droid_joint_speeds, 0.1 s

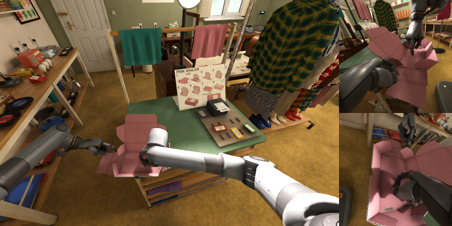R joints 38 27 -66 107 36 -77 29, 434 50 832, -20 -23 -95, 62 72 -31, 0, tips 35 77 95, 30 111 120, 6 40 65, -13 38 60. L joints 22 59 -30 78 115 -70 -53, 500 304 827, -30 -33 -90, -55 83 -12, 0, tips 35 -77 95, 30 -110 121, 6 -40 65, -13 -38 60. Torso joints 694. Base. Head -6 43. Camera 129 -9 1454, 73 -7 -68, -10 -100 0

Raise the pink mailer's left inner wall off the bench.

[0.00, 0.00, 0.00, 0.00, 0.00, 0.00, 0.00, 1.00, 0.000, 0.000, 0.000, -0.006, 0.013, -0.009, 0.000, 0.000, 0.000, 0.000, 0.000, 0.000, 0.00, 0.00, 0.00, 0.00, 0.00, 0.00, 0.00, 1.00, 0.000, 0.000, 0.000, 0.000, 0.000, 0.000, 0.000, 0.000, 0.000, 0.000, 0.000, 0.000, 0.000, 0.000, 0.000, 0.00, 0.00, 0.00]
